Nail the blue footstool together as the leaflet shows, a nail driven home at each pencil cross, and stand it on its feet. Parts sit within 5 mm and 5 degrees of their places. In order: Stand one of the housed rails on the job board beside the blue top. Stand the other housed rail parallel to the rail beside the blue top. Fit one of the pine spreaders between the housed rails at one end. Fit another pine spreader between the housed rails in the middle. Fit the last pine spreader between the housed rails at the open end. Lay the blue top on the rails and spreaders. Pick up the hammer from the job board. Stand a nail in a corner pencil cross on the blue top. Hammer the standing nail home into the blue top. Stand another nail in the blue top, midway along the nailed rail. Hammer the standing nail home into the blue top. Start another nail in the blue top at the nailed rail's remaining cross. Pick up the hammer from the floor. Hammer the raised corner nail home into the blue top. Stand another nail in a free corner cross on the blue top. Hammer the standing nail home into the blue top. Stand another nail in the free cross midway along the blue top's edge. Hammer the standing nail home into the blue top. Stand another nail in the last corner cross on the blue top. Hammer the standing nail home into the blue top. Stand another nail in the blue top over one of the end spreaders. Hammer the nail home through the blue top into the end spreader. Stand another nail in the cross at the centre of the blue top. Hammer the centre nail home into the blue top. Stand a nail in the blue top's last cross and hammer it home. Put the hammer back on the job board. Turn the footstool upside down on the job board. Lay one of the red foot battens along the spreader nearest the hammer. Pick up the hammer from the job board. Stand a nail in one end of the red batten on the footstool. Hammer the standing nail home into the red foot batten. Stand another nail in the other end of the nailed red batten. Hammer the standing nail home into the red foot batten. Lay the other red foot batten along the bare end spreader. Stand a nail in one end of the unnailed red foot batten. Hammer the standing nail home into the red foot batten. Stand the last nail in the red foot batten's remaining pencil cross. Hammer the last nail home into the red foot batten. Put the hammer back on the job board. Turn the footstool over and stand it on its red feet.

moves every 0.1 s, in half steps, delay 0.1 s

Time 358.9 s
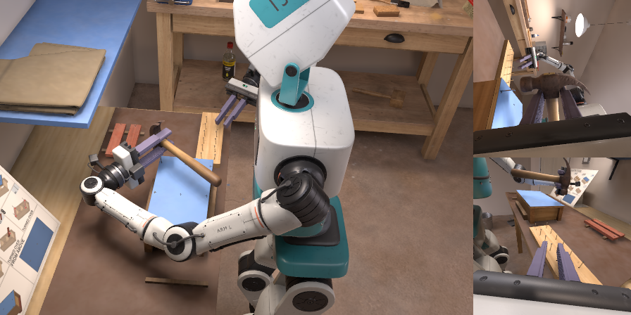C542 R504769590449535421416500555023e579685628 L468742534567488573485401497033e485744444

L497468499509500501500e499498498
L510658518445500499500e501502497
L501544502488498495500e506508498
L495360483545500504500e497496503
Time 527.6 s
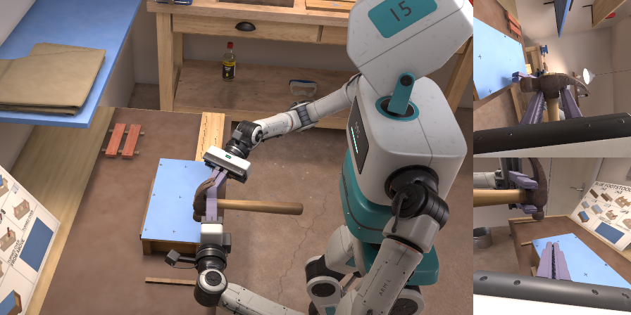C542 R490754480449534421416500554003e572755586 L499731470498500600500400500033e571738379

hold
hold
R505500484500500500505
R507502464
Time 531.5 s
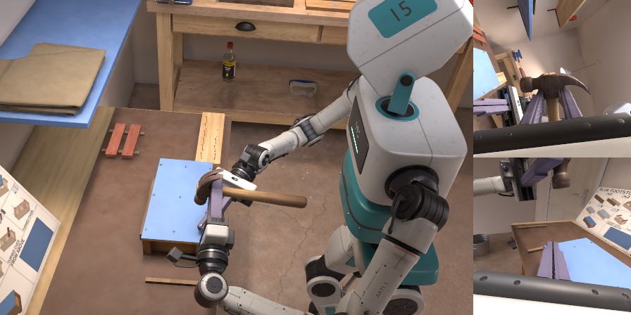C542 R493759466447526419416500555002e576762576 L500725469499482598504402482033e573749387

L494584508481500479500
L513334481536500541500
L519304479540500548500e486498509
L512414490
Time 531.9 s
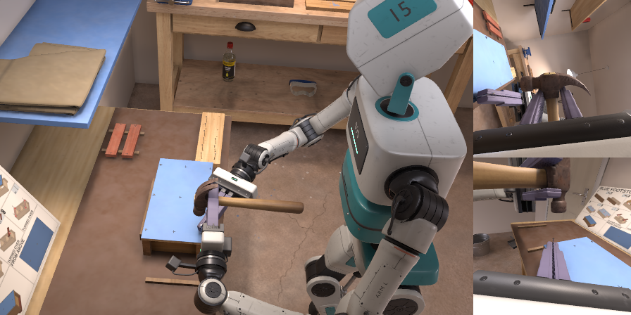C542 R493760466447526419416500555002e576762576 L501716468501476597512404476032e572750388

L488600510479500475500
L477734526447500439500e508496487
L492596509479500475500e508498491
L513346481534498540500e497500505
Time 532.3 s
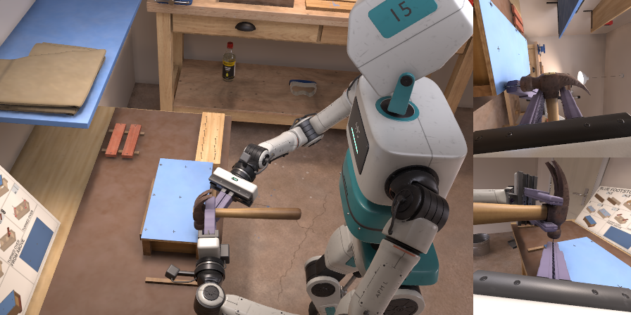C542 R493760466447526419416500555002e576762577 L499739471498493600492401493032e574749387

L512358484520500536500e493488492
L499520498470500497500e491468471
L489586504465498482500e497476478
L492540501485498492500
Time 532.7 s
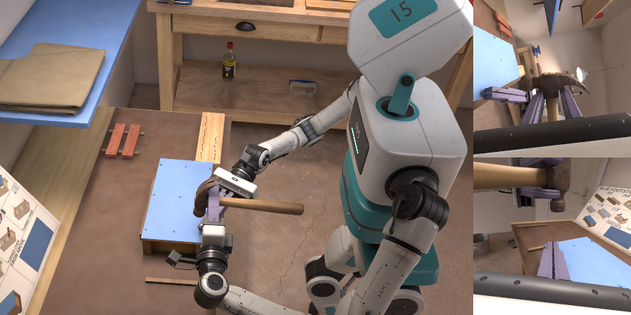C542 R493760466447527419416500555002e576762576 L499731469498498600501400498032e572745384

R500502500
hold
L502494499
L506442500520502510500
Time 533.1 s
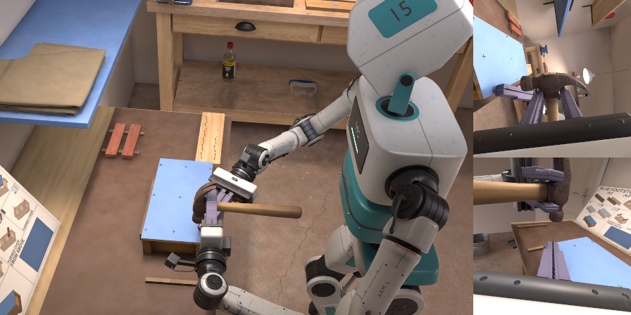C542 R493760466447526419416500555002e576762576 L499732469498500600500400500032e572745383

L512380498543502524500
L511396496538502521500
L506466498514502506500
L488612514476500472500e508498491
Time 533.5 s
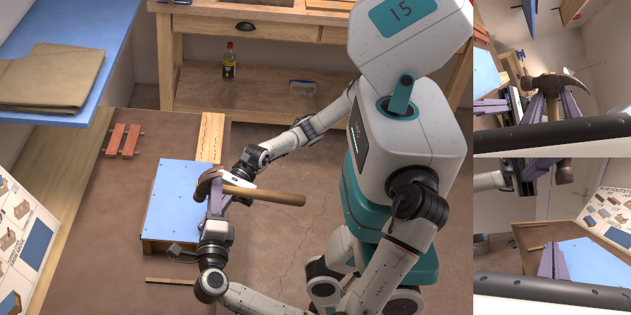C542 R493760466447526419416500555002e576762576 L501715469501478598512403478032e572749388

L477740528445500440500e505492488
L492600509479500475500e505498494
L514342483535500539500e499502503
L519302479542500547500
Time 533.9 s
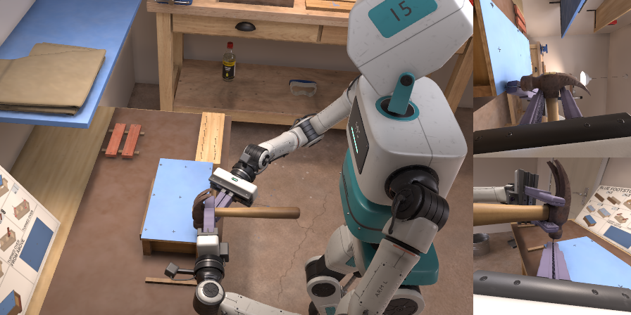C542 R493760466447527419416500555002e576762576 L499727470499486599502401486032e573748387

L512414490
L489604512479500475500
L477738526448500441500e506496492
L492598509479500475500e506498494
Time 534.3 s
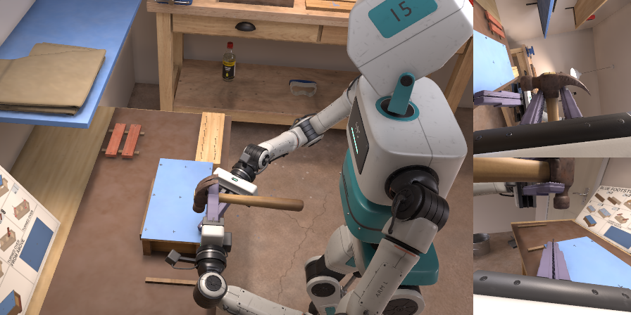C542 R494760466447527419416500555002e576762576 L499741472498497600490401497032e572748387

L513342481533498538500
L514354479522500537500
L502518493477500499500e496472474
L491584499470498484500e502478479
